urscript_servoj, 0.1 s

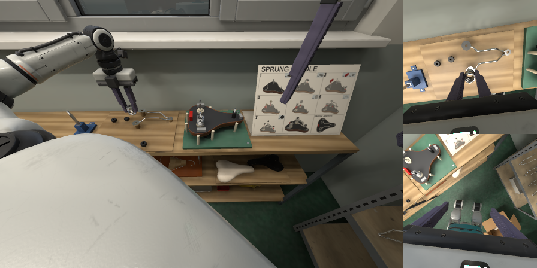R joints 139 7 -100 78 -42 98 -110, 372 10 352, 0 0 -100, 0 -100 0, 128. L joints 91 103 -82 95 90 -99 34, 286 611 112, -1 0 -100, 68 -74 -1, 30. Torso joints 278. Base. Camera 130 53 467, 51 46 -73, 67 -75 0
servoj([2.4203, 0.1291, -1.7369, 1.3548, -0.7408, 1.7173, -1.9267]) # right
rq_move(0) # right
servoj([1.5850, 1.8051, -1.4288, 1.6601, 1.5758, -1.7322, 0.5966]) # left
rq_move(194) # left
set_torso([0.278])
set_base([0.000, 0.000, 0.0000])

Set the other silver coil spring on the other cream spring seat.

servoj([2.4200, 0.1304, -1.7369, 1.3562, -0.7407, 1.7162, -1.9266]) # right
servoj([1.5981, 1.6762, -1.3843, 1.6816, 1.5930, -1.7873, 0.7485]) # left
rq_move(255) # left
